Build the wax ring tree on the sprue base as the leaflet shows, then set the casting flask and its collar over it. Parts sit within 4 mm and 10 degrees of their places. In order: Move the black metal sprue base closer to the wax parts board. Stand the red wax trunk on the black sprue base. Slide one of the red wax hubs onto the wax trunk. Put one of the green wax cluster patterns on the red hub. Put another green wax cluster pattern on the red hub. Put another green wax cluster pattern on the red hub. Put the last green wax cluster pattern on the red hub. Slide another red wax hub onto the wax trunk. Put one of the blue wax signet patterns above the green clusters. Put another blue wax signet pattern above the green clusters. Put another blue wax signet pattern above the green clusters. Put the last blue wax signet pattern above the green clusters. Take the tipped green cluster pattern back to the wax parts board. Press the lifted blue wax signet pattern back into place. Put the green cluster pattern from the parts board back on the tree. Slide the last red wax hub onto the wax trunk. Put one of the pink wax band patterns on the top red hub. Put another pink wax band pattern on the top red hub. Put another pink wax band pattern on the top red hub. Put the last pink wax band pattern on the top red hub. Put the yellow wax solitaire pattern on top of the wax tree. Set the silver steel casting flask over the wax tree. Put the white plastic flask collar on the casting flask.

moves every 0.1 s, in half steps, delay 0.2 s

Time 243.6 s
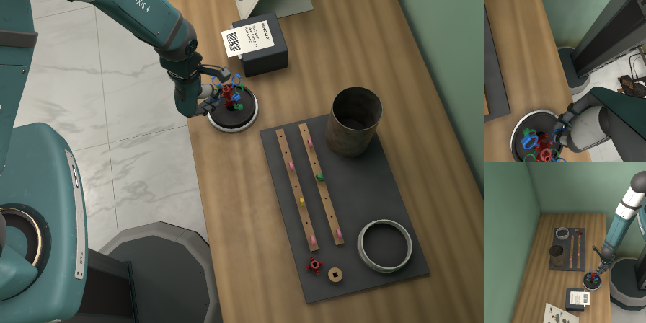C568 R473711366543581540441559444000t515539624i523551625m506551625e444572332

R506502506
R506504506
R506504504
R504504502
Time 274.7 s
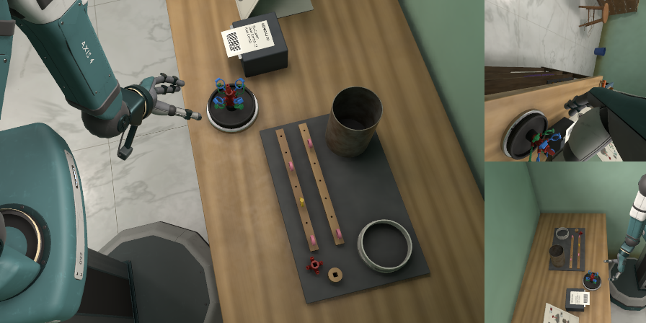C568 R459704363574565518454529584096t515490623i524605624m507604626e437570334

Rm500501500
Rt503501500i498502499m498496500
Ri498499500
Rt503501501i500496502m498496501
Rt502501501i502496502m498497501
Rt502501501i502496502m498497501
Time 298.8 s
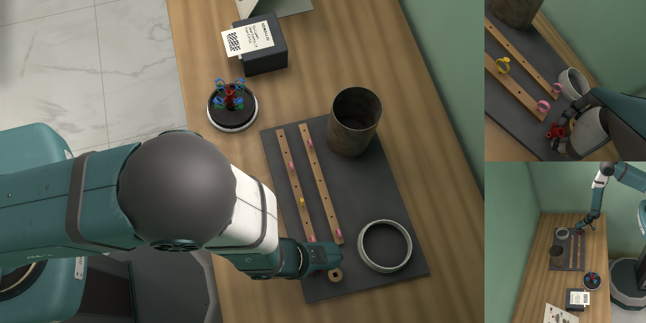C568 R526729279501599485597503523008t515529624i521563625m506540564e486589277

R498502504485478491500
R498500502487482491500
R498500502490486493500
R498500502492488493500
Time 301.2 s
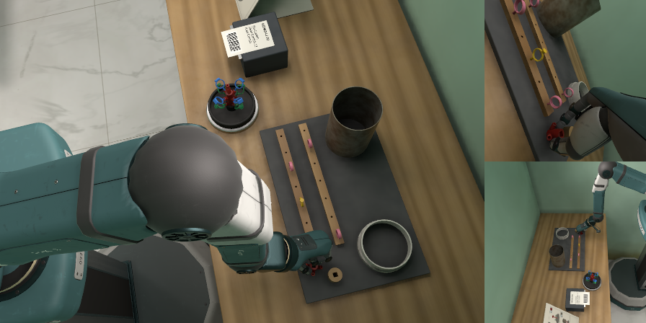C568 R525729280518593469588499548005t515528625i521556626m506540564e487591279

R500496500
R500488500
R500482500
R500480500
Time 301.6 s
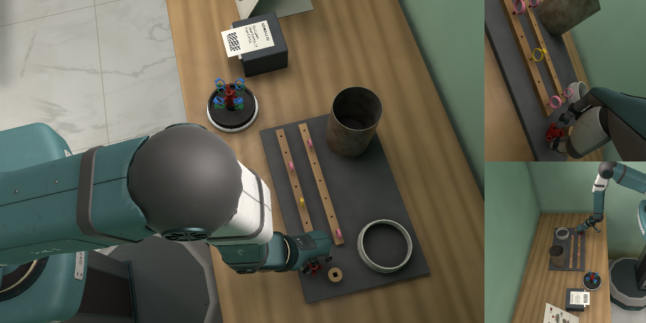C568 R525728280518593469588499548005t515528625i522554625m506540564e486590279

R500482500
R500488500
hold
hold
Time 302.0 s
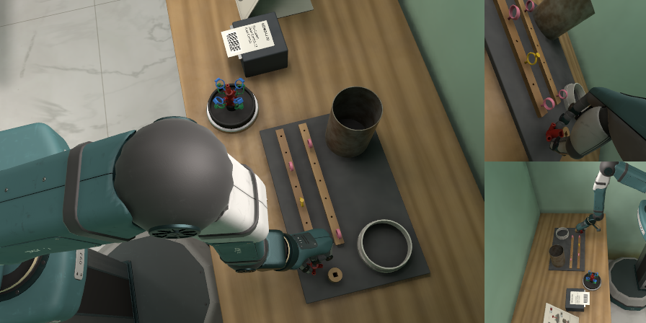C568 R525724280518593469588499548005t515528625i522554625m506540564e484586279

hold
R487490511498496500500
R472476526498490498500
R456460547496482498500
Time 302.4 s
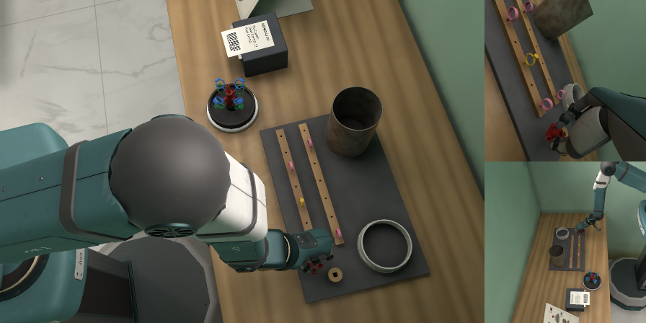C568 R525723281518593469587499549005t515528625i522554625m506540564e484585279

R445452564494474498500
R444456580494468496500
R449464591494466496500
R453472597496466496500
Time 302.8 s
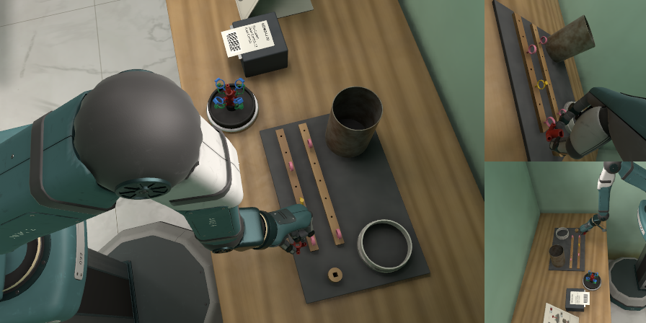C568 R513713296528591469575499566005t515528625i522554625m506540564e478577288

R456478601496464496500
R458482605498464496500
R462484608498466496500
R462486608500466496500
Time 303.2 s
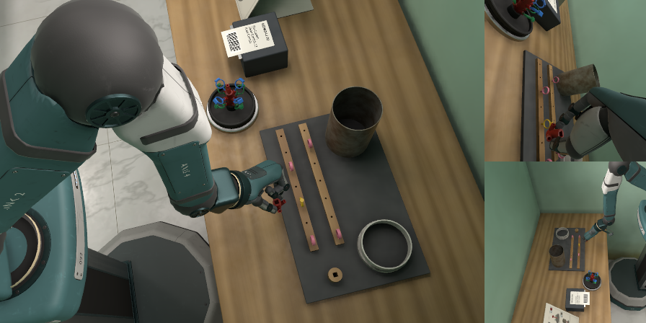C568 R505709314538589474558499581005t515528625i522554625m506540564e470572301

R462486610500466494500
R460486609500466496500
R460484607500468496500
R458482607500468496500
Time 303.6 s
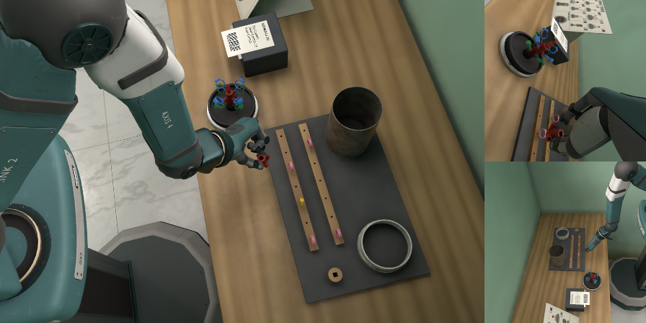C568 R497705337546587484536498593005t515528625i522554625m506540564e461570313

R458480607500470496500
R456478603500472496500
R457478599500474496500
R459482589500476496500
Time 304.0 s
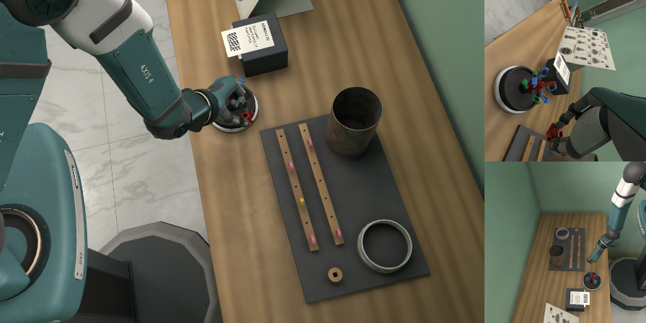C568 R489701359552585494515498599005t515528625i522554625m506540564e451568322

R467488574500482498500
R476498550502488498500
R484506529502492498500
R491508513
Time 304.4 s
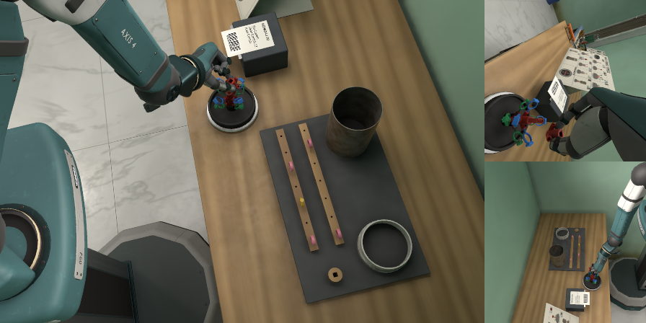C568 R483698374554584502501498600005t515528625i522554625m506540564e445567326

hold
R498500502
hold
hold
hold
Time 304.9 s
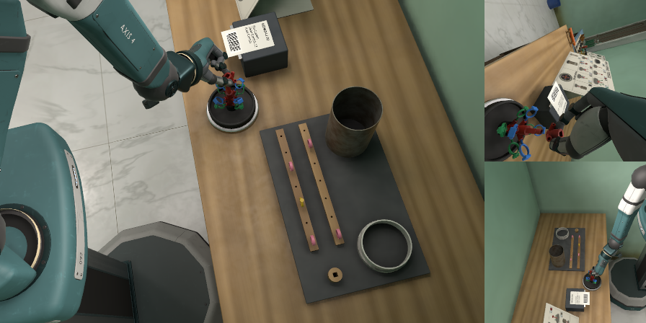C568 R481699376554584503499497600005t515528625i522554625m506540564e445568328

R494504500
R490508497500498500500
R488510497498498500500
R490510499498498500500
R496508500
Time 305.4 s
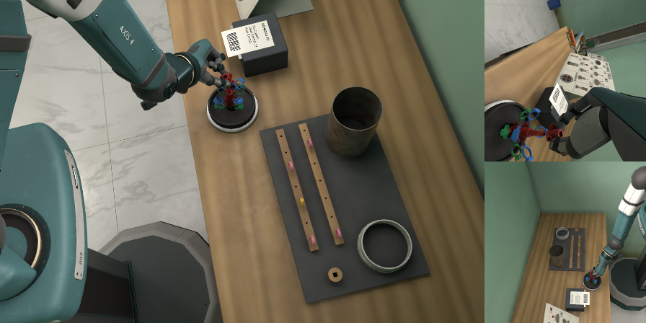C568 R480701376554584503498498600005t515528625i522554625m506540564e444569329

R500506500
R502504498
R502504498
hold
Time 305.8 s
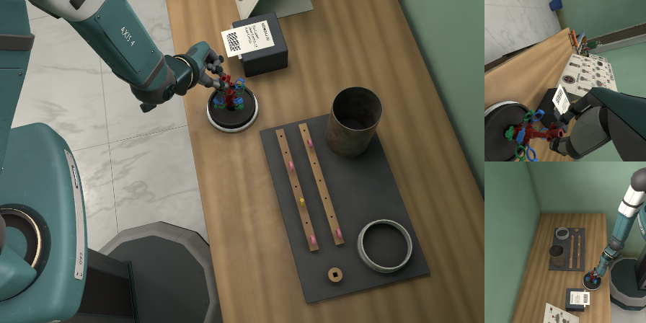C568 R479702375554584503497498600004t515528625i522554625m506540564e445570329

R504502500
R506502500502504504500
R506502500501508508500
R506502500501512512500
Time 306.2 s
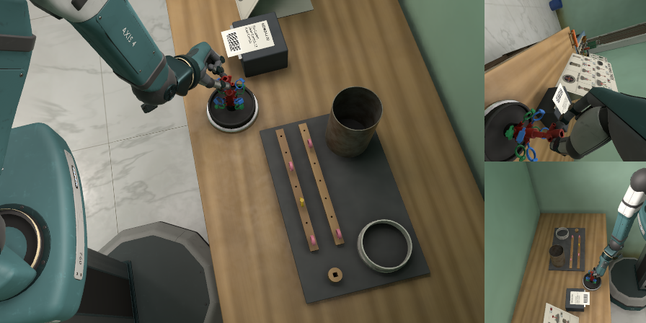C568 R480703375553585502500498600004t514528625i522554625m506540564e445571329

R506502500503516518500
R506504500501518520500
R506504500501518518500
R506504500501518518500t503501499i499498499
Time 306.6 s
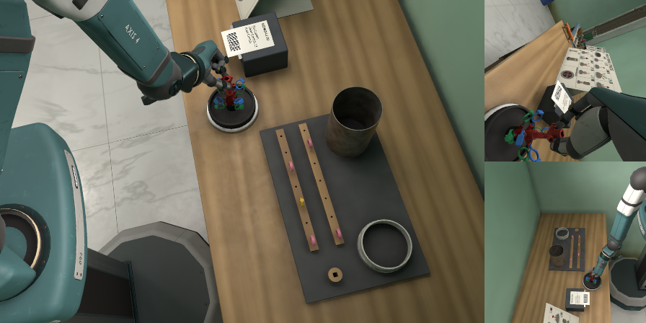C568 R481703375542591497511498599004t513528625i522554625m506540564e446570328

R506504500499516516500
R504502500499510510500
Rt502504499i499497499
Rt502506499
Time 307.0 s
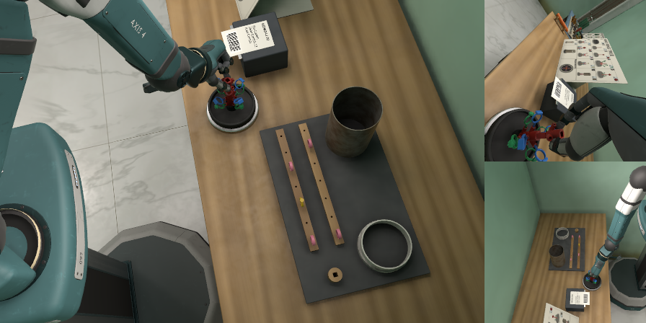C568 R482704375533594494521499598006t516526625i521554625m506540564e446569327

Rt502507499i500495498
hold
hold
R496504498507494488500t500501500i500497499
